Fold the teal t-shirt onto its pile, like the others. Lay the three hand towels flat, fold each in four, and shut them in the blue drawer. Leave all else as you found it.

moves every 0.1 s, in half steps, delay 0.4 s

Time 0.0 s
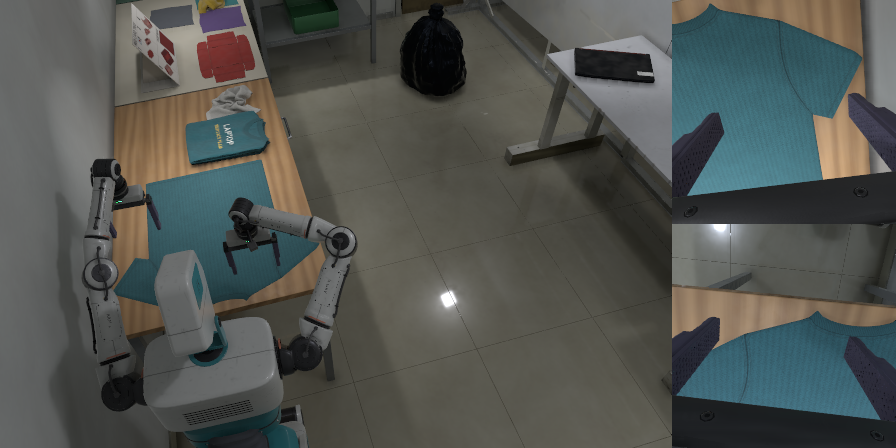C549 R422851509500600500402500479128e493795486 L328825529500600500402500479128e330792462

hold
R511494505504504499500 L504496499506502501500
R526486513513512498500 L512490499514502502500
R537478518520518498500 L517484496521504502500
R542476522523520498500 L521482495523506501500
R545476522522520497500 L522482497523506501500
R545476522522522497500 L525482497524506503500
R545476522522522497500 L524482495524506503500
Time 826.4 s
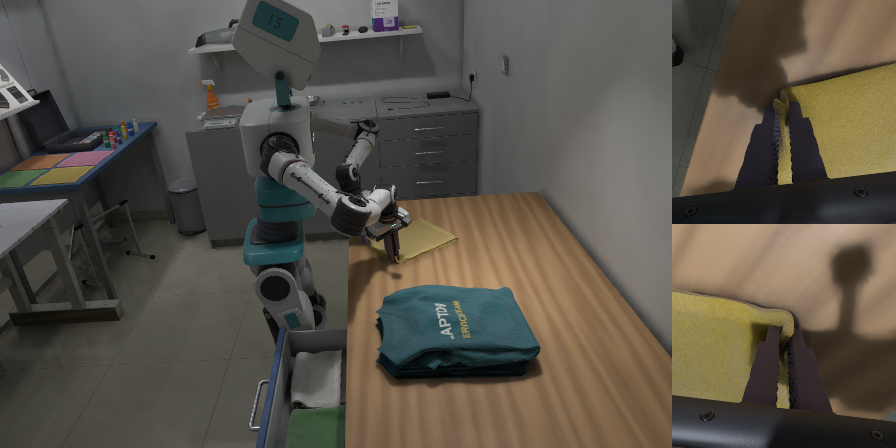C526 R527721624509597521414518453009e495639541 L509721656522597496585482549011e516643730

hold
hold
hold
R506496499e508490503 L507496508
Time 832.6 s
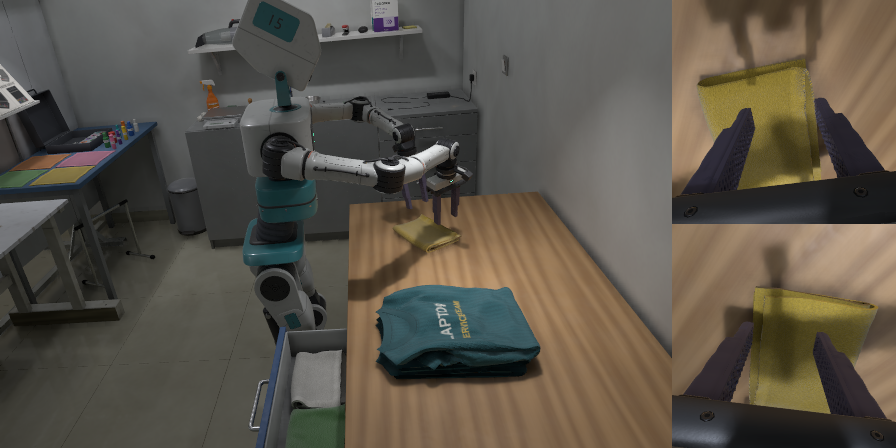C526 R574701650503599516413510452062e523631584 L555701683516599493586490549061e512627755

R442500468504500495500 L443500466503500492500
R463500479 L463500479
L488500493
R499502502
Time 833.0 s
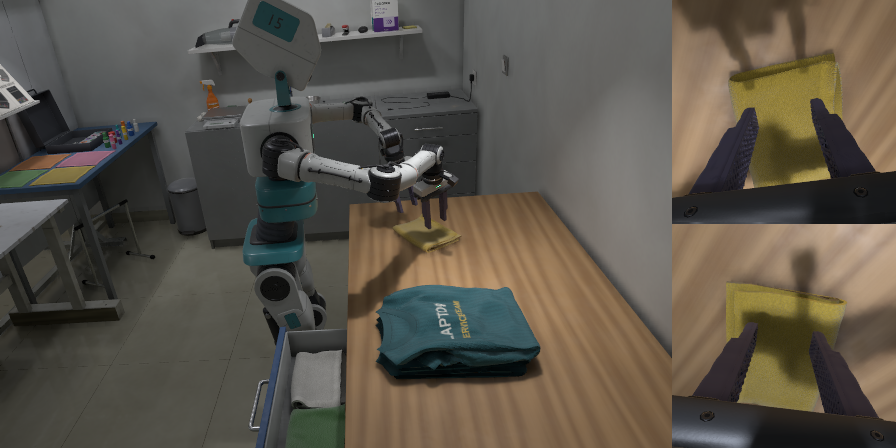C526 R564701644508598519413516453054e518630569 L545701677521598496586484549054e513627753

hold
R498502499 L500502500
R498516499500502500500 L501518498
R498534499 L503536500500502500500
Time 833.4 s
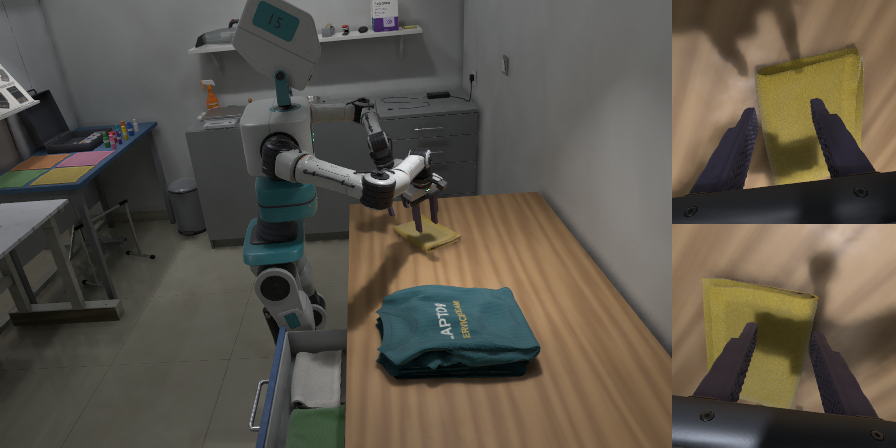C526 R557701640510597521414519453054e514631560 L539701673523597497585481549054e514627749

R497540498501504498500 L504540501500504500500
R497536498501504498500 L503538500501504498500
R497534498500504500500 L503534500501504498500
R500530500 L501530498e500508497
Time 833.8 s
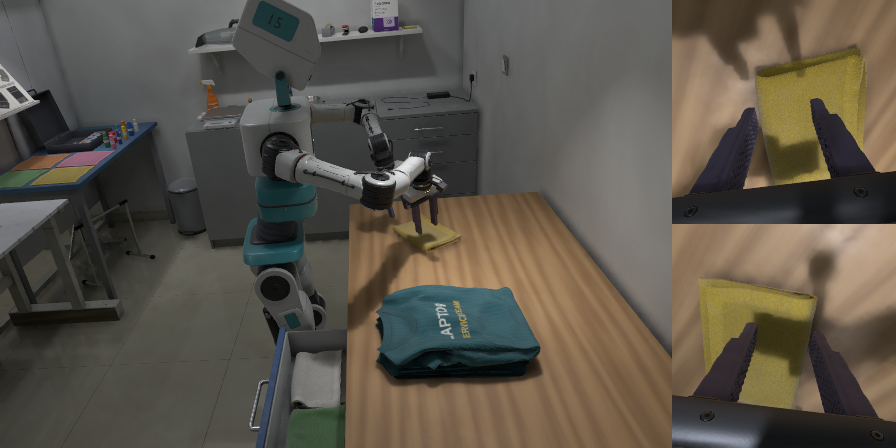C526 R557704640510597521413519454054e514632561 L539703673523597497585481549054e514628749

R500528500500502500500 L502528501
R501526498 L500526500
R500524500 L498524499
R500522500 L500522500
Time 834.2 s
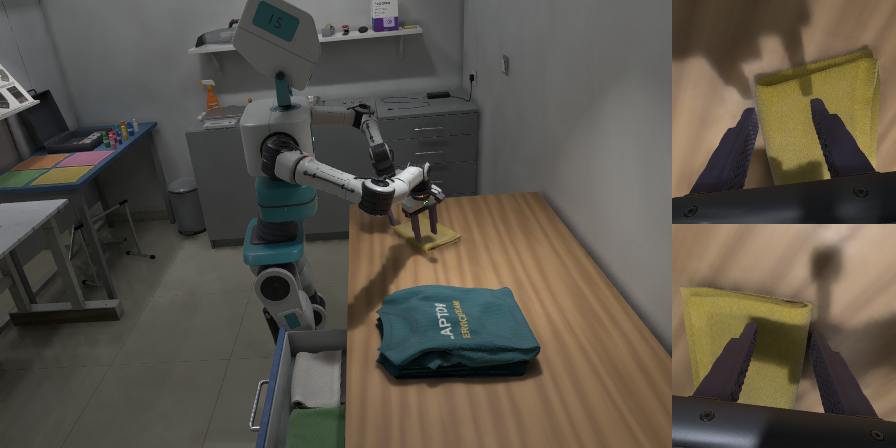C526 R556712639511597521412519456054e513636560 L540712673523597497587481546054e514632749

R500518500 L500518500
R500516500 L500514500
R500510500 L500510500
hold
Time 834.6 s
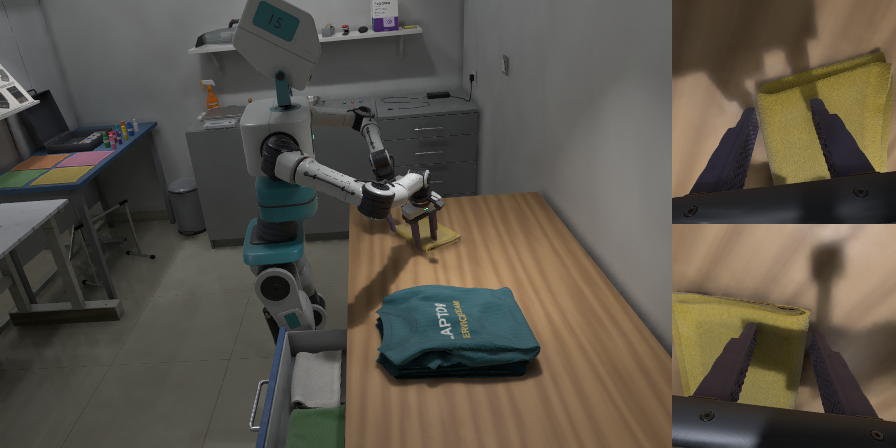C526 R556717639511597521412519457054e512638561 L539717673523597497587481546054e513635748

hold
hold
R501502498501500498495 L502500501501502498492
R503502500502500497489 L503500502500502497490
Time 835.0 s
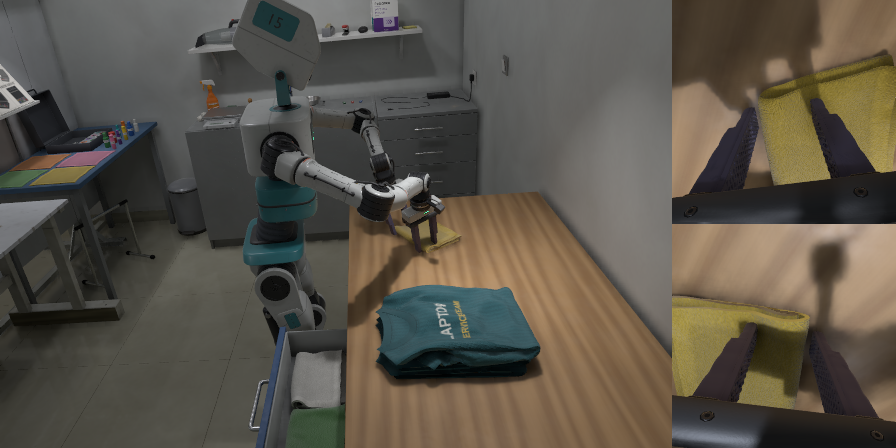C526 R556720639511597521412519457054e512640562 L539720673523597497587481546054e513636748

R504502501502500497500 L503500502501502496500
R506500502502500497492 L505500504
R506500502502502494500 L508500503504500495500
R506502502502502494495 L508500503504498495490
R506502502502500494500 L506500502502500494490
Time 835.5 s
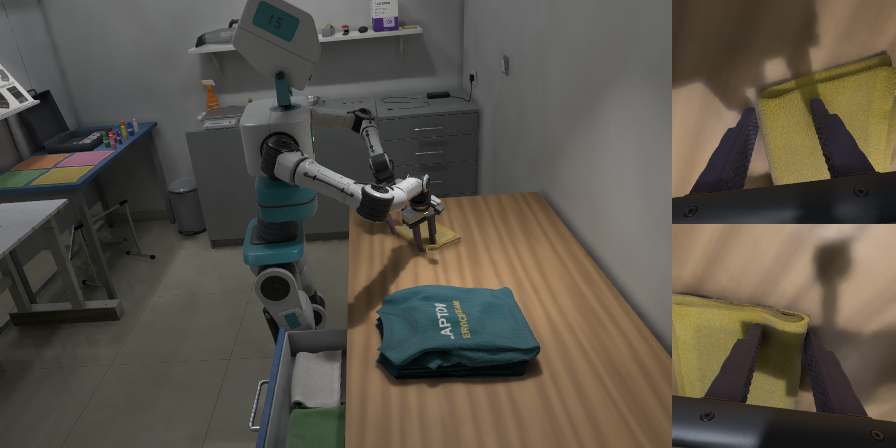C526 R557720639513597522412521457043e511640561 L540720674525597497587479545054e513636748

R506502502502500494494 L506502502503500492490
R508502503503500492500 L505502504506498492490
R506502502504500491494 L503500502506498492495
R506502502506502489500 L505500504504500491500
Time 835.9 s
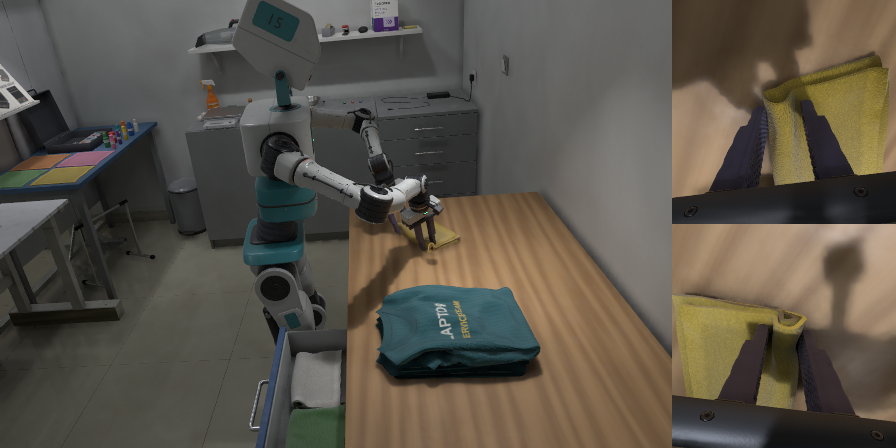C526 R558720640517596523413526458031e511640560 L541719674528596499586475545035e513636747

R506502502506502489492 L505502504504500491493
R508500503503500492500 L508502503503500492500
R508500503501500496492 L508500503504500495492
hold
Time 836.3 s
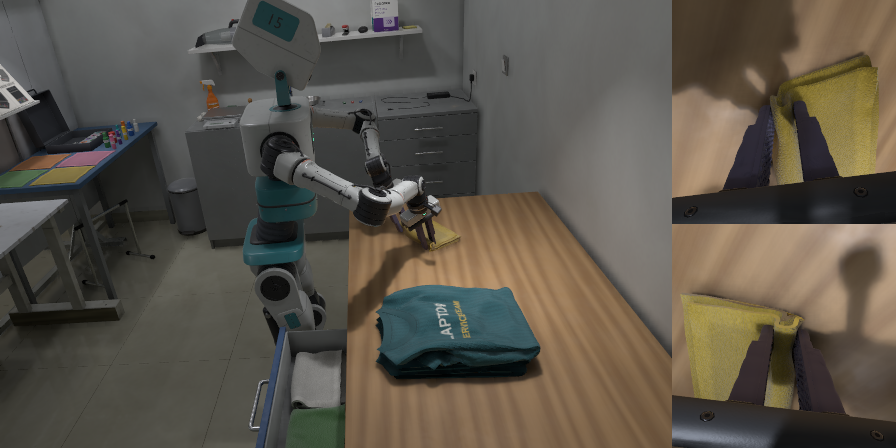C526 R559720640523594526415532459022e509641558 L542719675535594503584468544021e514636745

R504502501501500498493 L503500502500498500493
R504502501500500500493 L503500502500500500493
R503502500500500500494 L503500502500500500494
R503502500500500500494
